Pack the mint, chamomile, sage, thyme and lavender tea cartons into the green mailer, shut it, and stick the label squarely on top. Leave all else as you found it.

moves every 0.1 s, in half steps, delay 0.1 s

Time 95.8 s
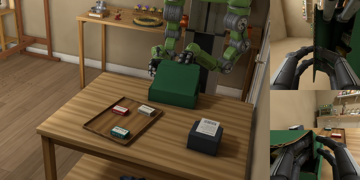C527 R538669636492507401401505509006t518488646i518510645m482512646r482491646e566696764 L571657641465495406499600495000t518505645i518493646m482493646r482506645e654695731

Ri500503501
R502500515501508502500
R507498540501520502500
R506494554504526502500t500494500i500507500m500505500r500494500
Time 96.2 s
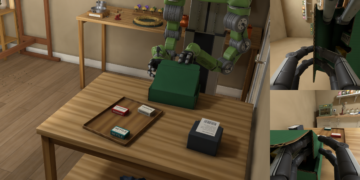C527 R538669637490508401401505511015t518484647i518515646m482516646r482484647e567696765 L571657641465495407499600495000t518505645i518493646m482493646r482506645e654695731

R495492551510528501500t500488500i500512500m500511500r500489500
R476492539517526497500t500484500i500517500m500516500r500484500
R458494524525524495500t500482500i500518500m500518500r500482500
R450494513531520494500t500482500i500519500m500519500r500481500
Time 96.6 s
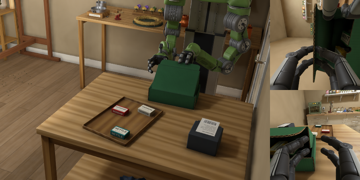C527 R536668647471515406405503530035t518474647i518525647m482525646r482475647e569694773 L571657641465495407499600495000t518505645i518493646m482493646r482506645e654695731

R450488506531514494500t500482500i500519500m500519500r500481500
R459474496528504493500t500486500i500515500m500515500r500485500
R467460482528492493500 Lr500465475
R472448472527482494500
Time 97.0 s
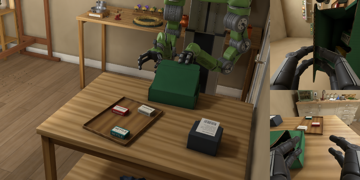C527 R525666649463536414408501540078t518452647i518547647m482547647r482453647e566689762 L571657641465495407499600495000t518505645i518493646m482493646r482506645e654695731

R477438465524474493500
R486442460522470490500
R497452458519470489500
R511468455517472486500
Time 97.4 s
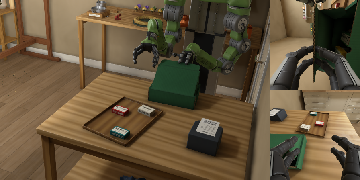C527 R520654640484555418402501520086t518449647i518551647m482551646r482450647e553671739 L571657641465495407499600495000t518505645i518493646m482493646r482506645e654695731

R525486451514474480500
R534500448512474477500
R542510445511474475500
R546514443510474473500
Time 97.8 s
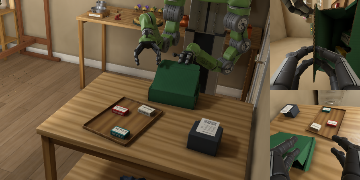C527 R525652630505563423401512503086t518449647i518551647m482551646r482450647e548662731 L571657641465495407499600495000t518505645i518493646m482493646r482506645e654695731

R548518442510476473500
R549520444510476473500e481470447
R549520444509476472500
R548518442509476472500
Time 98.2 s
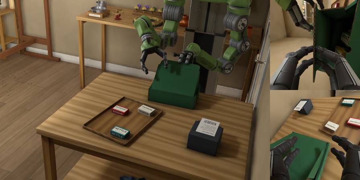C527 R537656616536566433407534485086t518449647i518551647m482551646r482450647e543652717 L571657641465495407499600495000t518505645i518493646m482493646r482506645e654695731

R548518442510476473500
R549522444510476473500
R546526448509478476500
R543532459506484483500 Lt500475485i500540468
